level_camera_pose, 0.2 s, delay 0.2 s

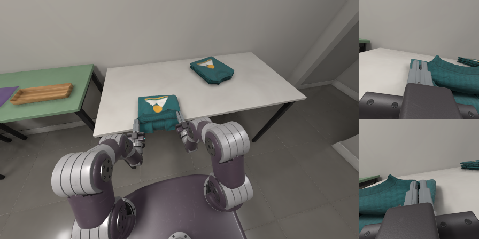R -6 630 537, -33 -28 90, 94 0 34, 6. L -262 631 470, -10 -29 95, 99 0 11, 3. Base. Camera 1500, 0 79 61, 100 0 0
R499657384467472590594500534006 L434658368490471595599500511003 B500500500

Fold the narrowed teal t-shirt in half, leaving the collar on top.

R500661379469454583594500535002 L435662363490453588599500511002
